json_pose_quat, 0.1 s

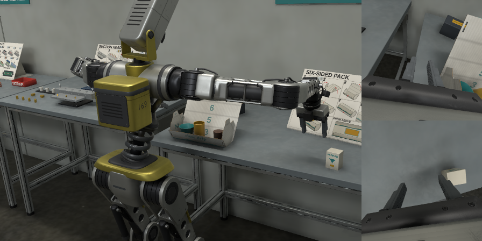R 452 -512 923, 26 -4 -97, -15 -99 0, 74. L 462 231 934, 86 1 -50, 1 -100 0, 26. Base. Camera -1103 -960 1545, 77 54 -33, 55 -83 -6
{"right": {"position": [0.452, -0.512, 0.923], "rotation": [0.010, 0.989, -0.073, 0.131], "gripper": 0.074}, "left": {"position": [0.462, 0.231, 0.934], "rotation": [0.001, -0.867, -0.004, -0.498], "gripper": 0.026}, "base": [0.000, 0.000, 0.000]}

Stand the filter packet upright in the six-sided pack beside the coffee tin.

{"right": {"position": [0.442, -0.532, 0.923]}}
